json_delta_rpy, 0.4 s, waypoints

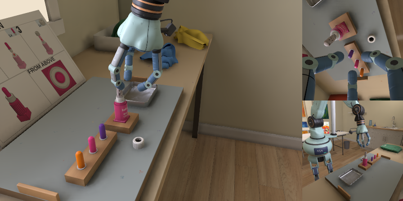R 493 246 181, 24 9 -97, -73 67 -12, 36, tips 0 -26 146, 22 13 146, -23 13 146. Base. Camera 185 643 417, 47 -73 -50, -85 -53 -2

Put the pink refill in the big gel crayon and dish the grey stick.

{"arm": {"position": {"x": 50.5, "y": -34.1, "z": 3.2}, "rotation": {"roll": 3.0, "pitch": -10.4, "yaw": 1.5}, "thumb": {"thumb_x": 0.0, "thumb_y": -0.5, "thumb_z": 0.1}, "index": {"index_x": 0.5, "index_y": 0.5, "index_z": 0.0}, "middle": {"middle_x": 0.1, "middle_y": -0.1, "middle_z": 0.0}}}
